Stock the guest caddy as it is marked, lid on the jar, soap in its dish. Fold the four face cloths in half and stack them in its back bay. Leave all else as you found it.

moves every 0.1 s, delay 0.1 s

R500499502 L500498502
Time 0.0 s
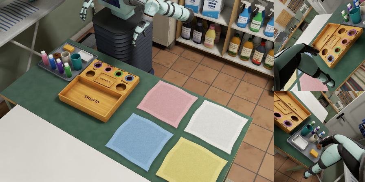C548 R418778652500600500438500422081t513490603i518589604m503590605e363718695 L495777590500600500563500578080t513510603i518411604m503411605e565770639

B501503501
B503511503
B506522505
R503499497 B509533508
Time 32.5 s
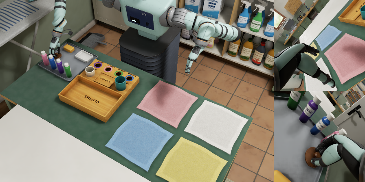C548 R363828620500600500449500414019t513523605i518555605m503555605e380746703 L561777535500600500552500585080t513510603i518411604m503411605e624771593

Rt500505500i500495500m500495500
Rt500505500i500495500m500494500
Rt500502500i500498500m500499500
Rt500507498i500497499m500498499
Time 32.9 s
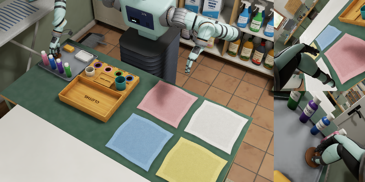C548 R363828620500600500449500414012t513526605i518551606m503551606e380746703 L561777535500600500552500585080t513510603i518411604m503411605e624771593

Rt501512496i499494498m501496498
Rt501515494i499492496m501495497
Rt501514495i499492497m501494497
Rt500513496m500493497
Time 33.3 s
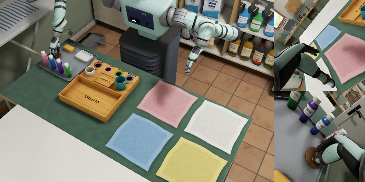C548 R363828620500600500449500414010t513528604i518550605m504551606e380746703 L561777535500600500552500585080t513510603i518411604m503411605e624771593

Rt500510497i500494498m500494498
hold
hold
hold
R501493501
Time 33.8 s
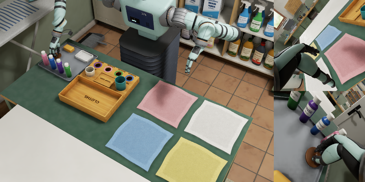C548 R363828620500600500449500414010t513528604i518550605m503551606e380746703 L561777535500600500552500585080t513510603i518411604m503411605e624771593

R501486501
R501478500
R501472500
R502469499
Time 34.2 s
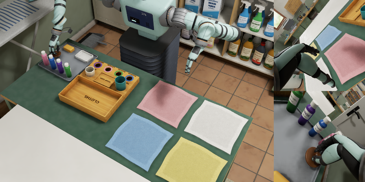C548 R363821620500600500448500414010t513528604i518550605m503551606e382743706 L561777535500600500552500585080t513510603i518411604m503411605e624771593

R505468497
R512470491
R519474484
R527483477
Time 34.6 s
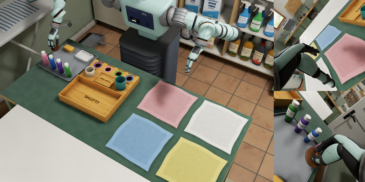C548 R367808617500600500449500414010t513528604i518550605m503551606e383741707 L561777535500600500552500585080t513510603i518411604m503411605e624771593

R533491472e489499474
R535496470t500512496i499493498m500494497
R535496469t500513496m500493497
R536497470t500515495i499492497
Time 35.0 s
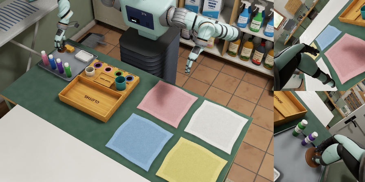C548 R382805604500600501448501414010t513528604i518550605m503551606e378741693 L561777535500600500552500585080t513510603i518411604m503411605e624770593

R536497470m501493497
R535498470
R535498470
R535497470
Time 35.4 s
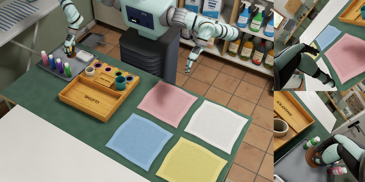C548 R398804591500600501448500414010t513528604i517549605m503551605e376743673 L561777535500600500552500585080t513510603i518411604m503411605e624770593

R536497470
R535497471
R533498472
R527503478
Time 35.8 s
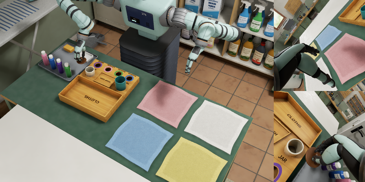C548 R415803578500600501448501414010t513528604i517549605m503551606e381743652 L561777535500600500552500585080t513510603i518411604m503411605e624771593

R519509485
R510511493t500513496i500494498
R503510498t500510497i500495499m500494498
R500505501
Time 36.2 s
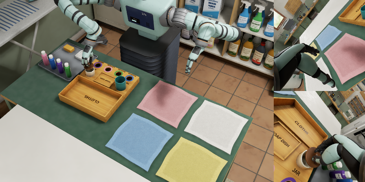C548 R422808572500600500448500414010t513528604i518549605m503551606e383746644 L561777535500600500552500585080t513510603i518411604m503411605e624771593

hold
hold
hold
hold
R499499502
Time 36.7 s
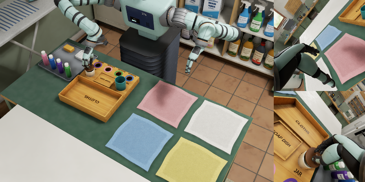C548 R422809572500600500449500414010t513528604i518549605m503551606e383746644 L561777535500600500552500585080t513510603i518411604m503411605e624771593

R498499502
hold
hold
hold
R501499502499500501500
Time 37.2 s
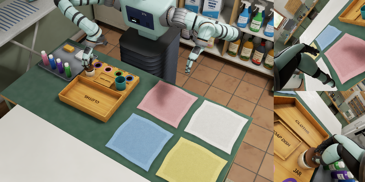C548 R422809572500600500449500414010t513528604i518549605m503551606e383746645 L561777535500600500552500585080t513510603i518411604m503411605e624771593

R502500502498500501500
R501501502498500501500
R501501502498500500500
R501502502499500500500
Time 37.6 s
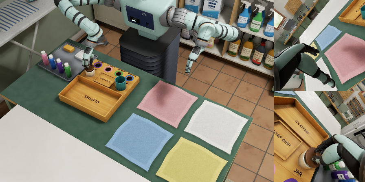C548 R422810572499600498448498414010t513528604i518549605m503551606e383747645 L561777535500600500552500585080t513510603i518411604m503411605e624771593

R500502501
R500502501
R500503501
R500503502
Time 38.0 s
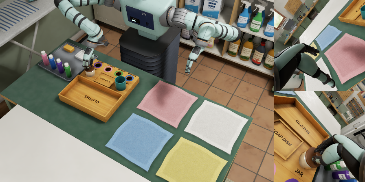C548 R423811572499600497448497414010t513528604i518549605m503551606e383748644 L561777535500600500552500585080t513510603i518411604m503411605e624771593

R500502502
R500501501
hold
hold
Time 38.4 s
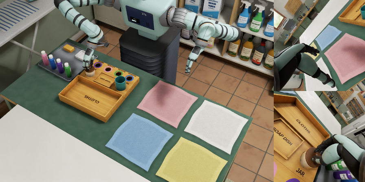C548 R423812572499600497448497414010t513528604i518549605m503551606e383748644 L561777535500600500552500585080t513510603i518411604m503411605e624771593

R499500502
R499501502
Rt500511497i499494498m501493497
R500502501t500512497i499493498
Rt500514496i499492497m501492496
hold
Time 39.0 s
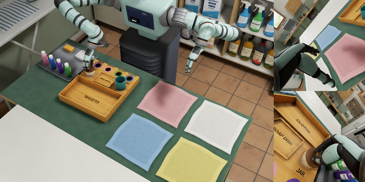C548 R423813572499600497448497414009t513528605i518548605m503551605e383749644 L561777535500600500552500585080t513510603i518411604m503411605e624771593

Ri500493497
hold
Rt500511497i500495498m501494498
R499500502t500504499i500498499m500498499
R499498502t500499500i499501500m500501500
Rt500499500i499501500m500501500
Rt500498500i499502500m500502500
Rt500498500i500502500m500502500
R500498501t500495500i500506500m500506500
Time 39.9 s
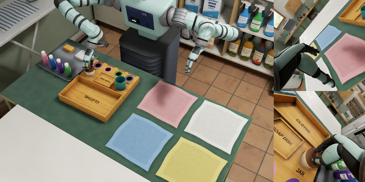C548 R423812572499600497448497414014t513525605i517551605m503553606e383748644 L561777535500600500552500585080t513510603i518411604m503411605e624771593

R500495501t500490499i500511500m500510499
R500490501t500486499i500516500m500514499
R500486501t500484500i501518500m500516500
R500484501t500482500i501518500m500518500
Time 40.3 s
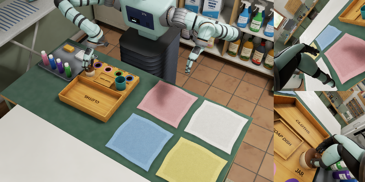C548 R423810572499600497448497414038t513514604i517564605m503565605e383746644 L561777535500600500552500585080t513510603i518411604m503411605e624771593

R500486502t500482500i500518500m500518500
R500490502t500486499m500513500
R499494501i500507499
hold
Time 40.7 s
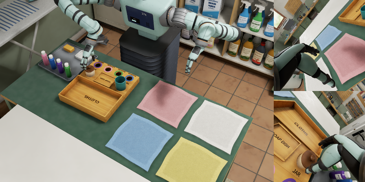C548 R423805572499600497449497414078t513494604i517585605m503585605e383744645 L561777535500600500552500585080t513510603i518411604m503411605e624771593

hold
Ri500501500
R500499502
R499498507
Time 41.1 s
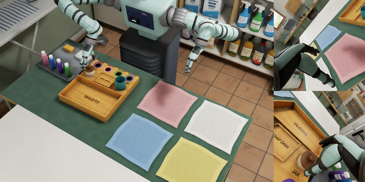C548 R423805572499600497449497414081t513493604i518587605m503586605e383744645 L561777535500600500552500585080t513510603i518411604m503411605e624771593

R496497513
R493496520501501499500
R491496527
R489497533501502500500
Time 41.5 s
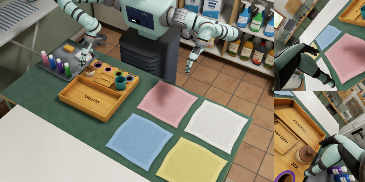C548 R420804580500600498448498415081t513492604i518587605m503586605e380743653 L561777535500600500552500585080t513510603i518411604m503411605e624771593

R488499538502502500500
R488503540
R488507538501502500500
R490508533e499495531
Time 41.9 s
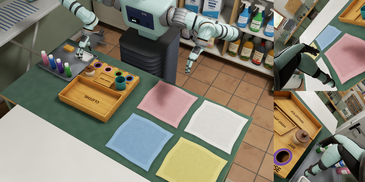C548 R414806597499600499445499416081t513492604i518587605m503586605e377742670 L561777535500600500552500585080t513510603i518411604m503411605e624771593

R493506524e507478517
R497502512e506478507
Re503491500
R500499501
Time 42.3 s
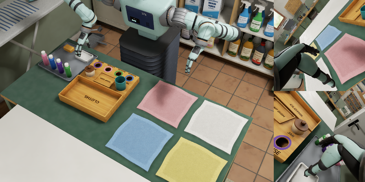C548 R411808603500600500445500417081t513492604i518587605m503586605e378736675 L561777535500600500552500585080t513510603i518411604m503411605e624770593

hold
hold
hold
R499499500 B499500500
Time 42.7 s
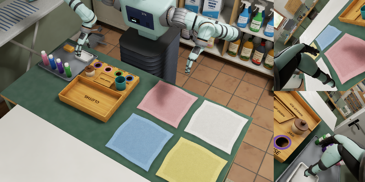C548 R411808603499600500445500417081t513492604i518587605m503586605e378735675 L561777535500600500552500585080t513510603i518411604m503411605e624771593

R498499498 B497500500
R497498496 B495500500
R496498495 B493500500
R496498494 B491500500
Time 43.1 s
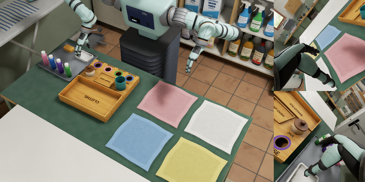C548 R411808602499600500445500417081t513492604i518587605m503586605e380736676 L562777537500600500552500585080t513510603i518411604m503411605e625771595

R495499493 B489500500
R493499492 B488500500
R493499491 B486500500
R492499490 B486500500
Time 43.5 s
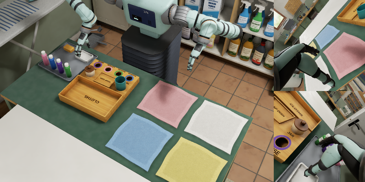C548 R411808603499600500445500417081t513492604i518587605m503586605e382736678 L565777541500600500552500585080t513510603i518411604m503411605e628771599

R492498489 B485500500
R492498488 B485500500
R492499489 B484500500
R491499489 B485500500
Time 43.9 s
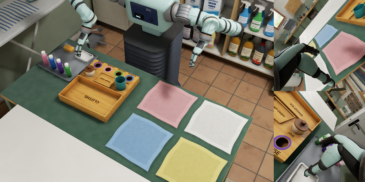C548 R411808603500600500445500417081t513492604i518587605m503586605e386736681 L569777547500600500552500585080t513510603i518411604m503411605e632771605

R492498489 B485500500
R492499490 B486500500
R492499491 B487500500
R493499491 B488500500
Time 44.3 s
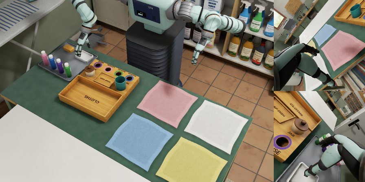C548 R411808603499600500445500417081t513492604i518587605m503586605e390737684 L572777553500600500552500585080t513510603i518411604m503411605e635771610

R495499493 B490500500
R496498495 B492500500
R496499495 B493500500
R497499497 B495500500
